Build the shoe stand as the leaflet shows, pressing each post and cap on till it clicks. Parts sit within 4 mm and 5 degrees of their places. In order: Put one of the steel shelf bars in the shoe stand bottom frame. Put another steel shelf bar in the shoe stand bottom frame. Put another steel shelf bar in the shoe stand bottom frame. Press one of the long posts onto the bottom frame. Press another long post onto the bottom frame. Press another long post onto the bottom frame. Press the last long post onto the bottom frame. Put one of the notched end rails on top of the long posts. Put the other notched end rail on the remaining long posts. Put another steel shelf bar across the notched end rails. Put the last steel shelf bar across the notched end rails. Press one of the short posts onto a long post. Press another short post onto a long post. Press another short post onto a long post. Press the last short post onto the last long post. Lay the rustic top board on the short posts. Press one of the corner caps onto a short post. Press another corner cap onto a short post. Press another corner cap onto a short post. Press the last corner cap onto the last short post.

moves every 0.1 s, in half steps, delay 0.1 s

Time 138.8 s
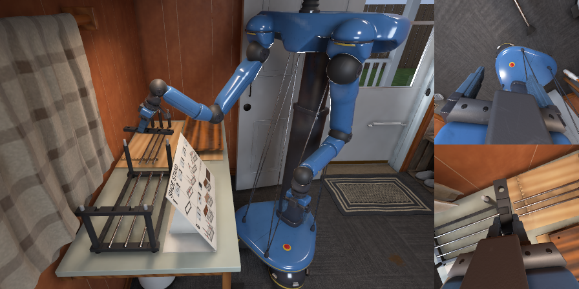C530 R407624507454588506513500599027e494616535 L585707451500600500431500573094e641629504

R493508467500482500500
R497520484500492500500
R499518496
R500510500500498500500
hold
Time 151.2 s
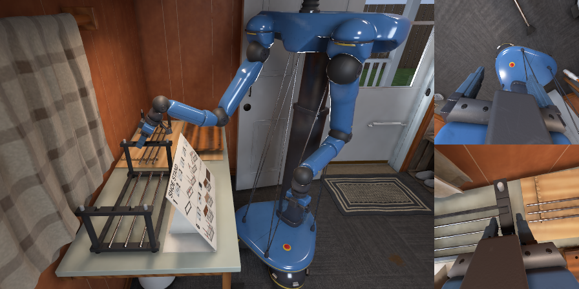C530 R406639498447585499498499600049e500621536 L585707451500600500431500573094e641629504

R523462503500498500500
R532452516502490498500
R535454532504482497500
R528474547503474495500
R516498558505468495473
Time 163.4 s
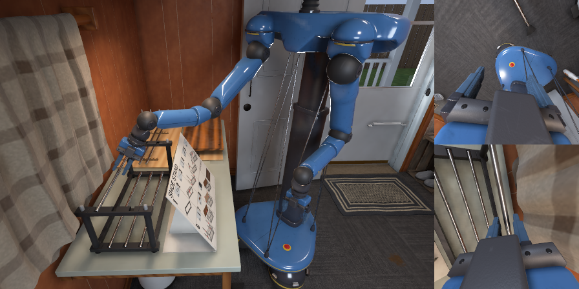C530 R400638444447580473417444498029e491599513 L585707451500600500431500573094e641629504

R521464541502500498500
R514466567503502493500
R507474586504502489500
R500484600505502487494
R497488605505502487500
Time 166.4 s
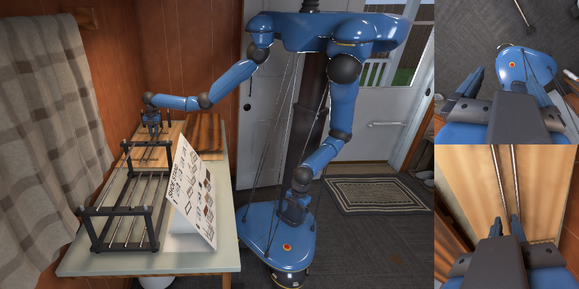C530 R402668574500600500400500501023e482610568 L585707451500600500431500573094e641629505

hold
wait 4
R502500498
hold
hold
hold
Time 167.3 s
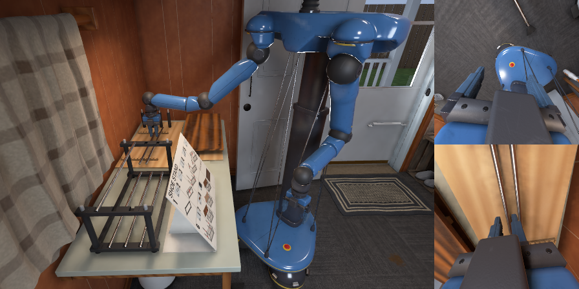C530 R402668574500600500400500501023e482610568 L585707451500600500431500573094e641629504

R500518500
R500540500
R502550500
R500550498
R500542498500502500500
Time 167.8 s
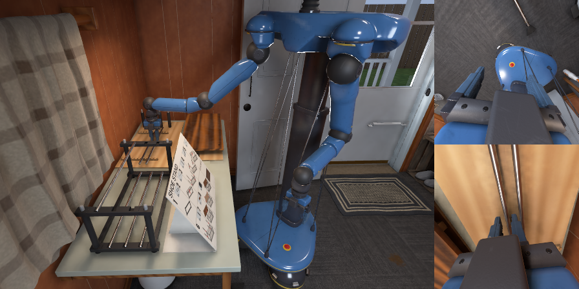C530 R402677574500600500400500501023e481610568 L585707451500600500431500573094e641629504

R500532500
R500518500500500500500
hold
hold
R500498500500500500477
hold
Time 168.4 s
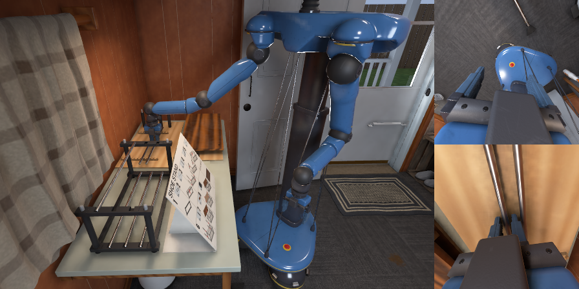C530 R402683574500600500400500501023e480609568 L585707451500600500431500573094e641629504

hold
hold
hold
hold
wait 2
R500480500
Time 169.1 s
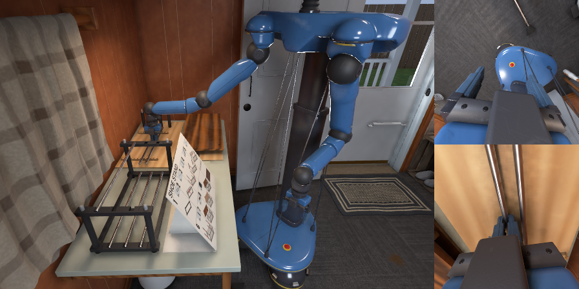C530 R402683574500600500400500501011e480608568 L585707451500600500431500573094e641629504

R500456500
R499434496501500504500
R498418490500500508500
R494404483501500514500
R492398479501498516500
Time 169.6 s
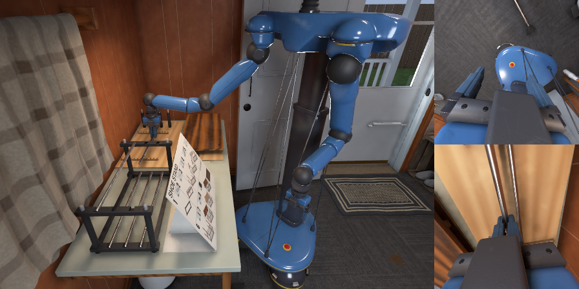C530 R401666573495600500400495501011e483612567 L585707451500600500431500573094e641629504

R491396475499498516500
R490396473500500518500
R494404462500500518500
R497412445499498516500
R499426427501498514500
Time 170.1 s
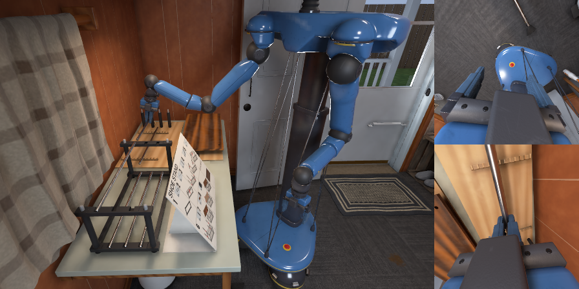C530 R399639564478598500402478500011e485614564 L585707451500600500431500573094e641629504

R502442412501500514500
R507462403500500512500
R510476398500498510500
R513490395500498508500
R513498395499500506500
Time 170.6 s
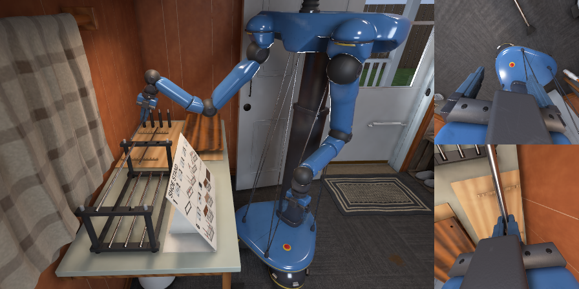C530 R401626538466594500406466499011e486614552 L585707451500600500431500573094e641629504

R513504395499500506500
R513506395499498504500
R515506395499498504500
R515504395499498504500
R513504395499500504500
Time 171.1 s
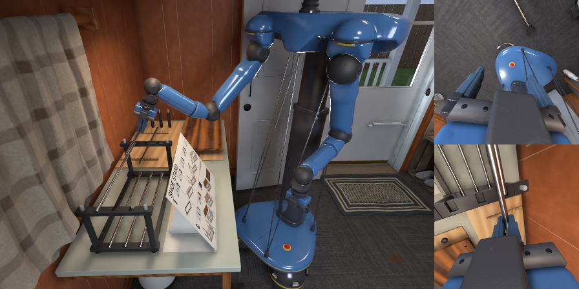C530 R405628508462592500408462499011e490614538 L585707451500600500431500573094e641629504

R513502395499500504500
R513502395
R513500395500498502500
R515500395
R515498395
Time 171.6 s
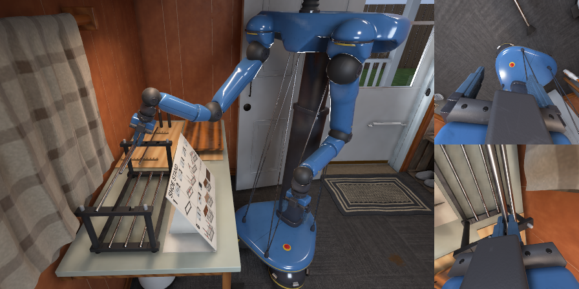C530 R409629479459591500409459498011e492608524 L585707451500600500431500573094e641629504

R513498395
R514498397
R513500403498498500500
R511504414
R507514445
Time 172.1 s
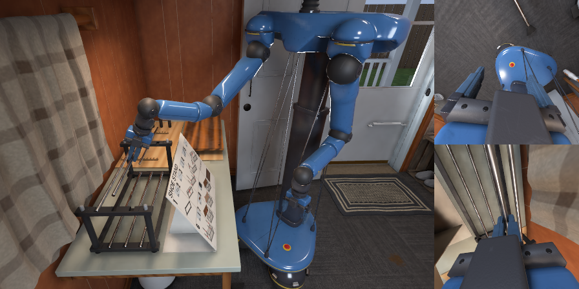C530 R413629451459591500409459498011e492595508 L585707451500600500431500573094e641629504

R503520477
R501518494
R498510500
hold
hold
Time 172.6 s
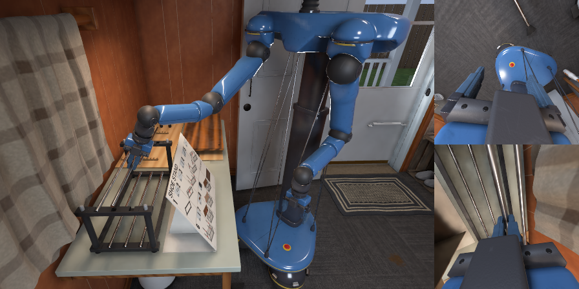C530 R414634445459591499409459498011e492590504 L585707451500600500431500573094e641629504

hold
hold
hold
R500502502502500500500
R503508504504500499500
R502508502
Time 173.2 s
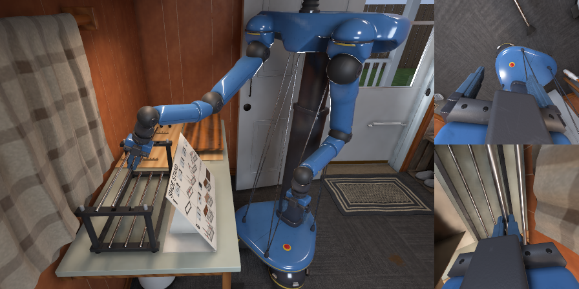C530 R414634445460591500409460497011e492589504 L585707451500600500431500573094e641629504

R500508502
R500508502
R500508500
R501504496
R500502492
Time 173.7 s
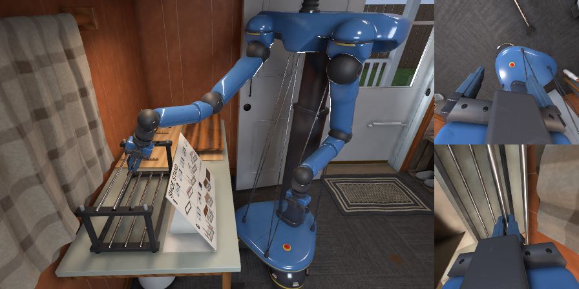C530 R414637445460592501409460497011e492589504 L585707451500600500431500573094e641629504

R501504494
R500506498496500501500
R500510502
R500508502
hold
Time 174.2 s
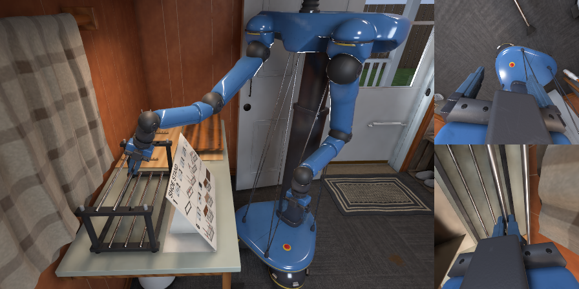C530 R414639445459591499409459498011e492590504 L585707451500600500431500573094e641629504

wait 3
R500502502
hold
hold
R500502502500500500518
R500500502
hold
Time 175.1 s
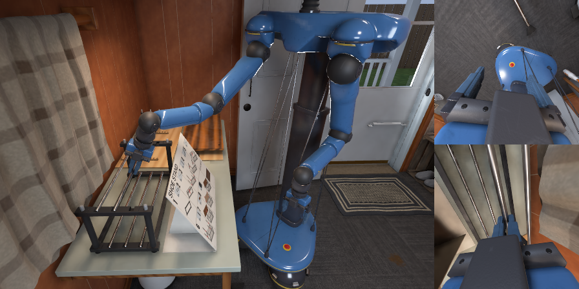C530 R414639445459591499409459498011e492590504 L585707451500600500431500573094e641629504

R500496502
R509480502
R515462505
R512458528500500498500
R504464558499502496500
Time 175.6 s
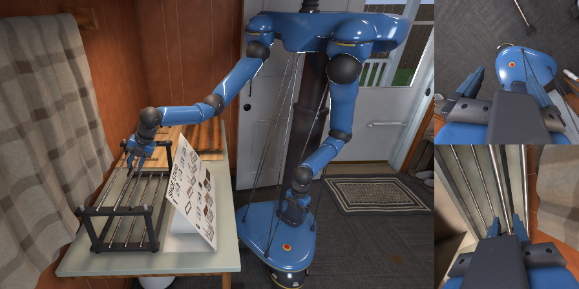C530 R416633446459591499409459498029e493593505 L585707451500600500431500573094e641629504

R495476585501502496500
R488486599501500496494
R484490603501500494500
R485488605501502494500
R485490605501502494500
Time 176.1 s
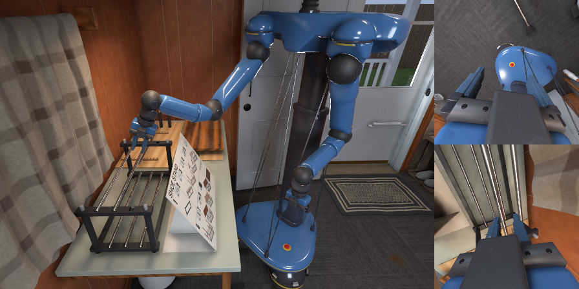C530 R414628471463593499407463499024e492604517 L585707451500600500431500573094e641629505

R485496605501500494500
R485504605501500496500
R484512603501502496500
R484520603501502494500
R484526601501500494500
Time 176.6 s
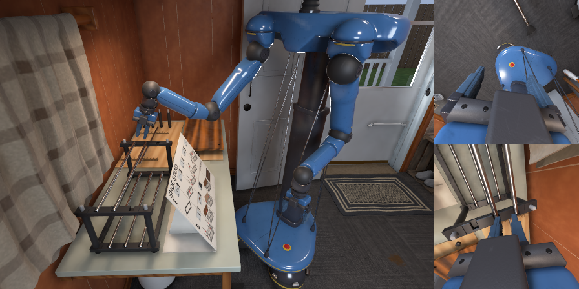C530 R409629500468595500405468499023e490611531 L585707451500600500431500573094e641629505

R486532599501500494500
R485538597501500494500
R484544593501502496500
R486550591499502496500
R486554591499500494500
